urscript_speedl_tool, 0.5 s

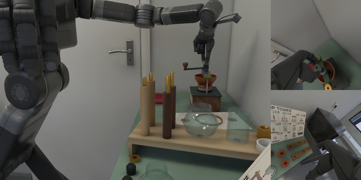R -111 29 277, 0 100 0, 36 0 -93, 96, tips 15 -12 123, 21 106 124, 4 106 125, -13 107 122, -28 104 102. L 305 148 1003, 1 100 0, -9 0 -100, 20, tips 13 -30 124, 24 -64 125, 7 -65 125, -10 -43 56, -22 -42 51. Base. Camera 377, -1 26 96, 100 3 0

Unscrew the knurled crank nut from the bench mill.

speedl(in_tool([0.001, -0.001, 0.000, 0.00, 0.00, 0.00]), a=5) # right
rq_move(0) # right
set_thumb([0.000, 0.000, 0.000]) # right
set_index([0.000, 0.000, 0.000]) # right
set_middle([0.000, 0.000, 0.000]) # right
set_ring([0.000, 0.000, 0.000]) # right
set_little([0.000, 0.000, 0.000]) # right
speedl(in_tool([0.000, -0.001, 0.001, -0.01, 0.00, -0.22]), a=5) # left
rq_move(188) # left
set_thumb([-0.008, 0.047, 0.013]) # left
set_index([0.004, -0.022, 0.006]) # left
set_middle([0.000, -0.025, 0.008]) # left
set_ring([0.000, 0.000, 0.000]) # left
set_little([0.000, 0.000, 0.000]) # left
set_base([0.000, 0.000, 0.000])
